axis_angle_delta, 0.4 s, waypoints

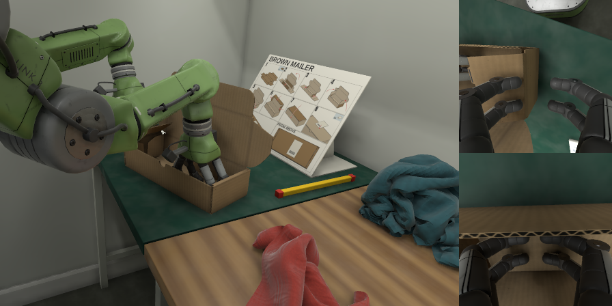R 502 -78 -1, 14 1 -99, -4 100 0, 12, tips 18 -15 126, 18 14 126, -18 17 130, -18 -17 131. L 493 152 65, 1 -39 -92, -3 92 -39, 36, tips 18 26 131, 18 -26 131, -18 -26 130, -18 26 131. Base. Camera 29 -555 371, 71 60 -38, 67 -74 9

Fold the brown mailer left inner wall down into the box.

right position: -0.2 -0.1 -1.1; rotation: -0.03 -0.93 -0.38 0.3; gripper: 1.9; thumb: 0.0 -0.3 0.4; index: 0.0 0.4 0.4; middle: 0.0 -0.1 0.0; ring: 0.0 0.0 0.0
left position: 0.1 -3.1 -0.7; rotation: -0.99 -0.15 0.02 1.2; gripper: 3.7; thumb: 0.0 0.0 0.0; index: 0.0 0.0 0.0; middle: 0.0 -0.1 0.1; ring: 0.0 0.0 0.0
base: 0.0 0.0 0.0
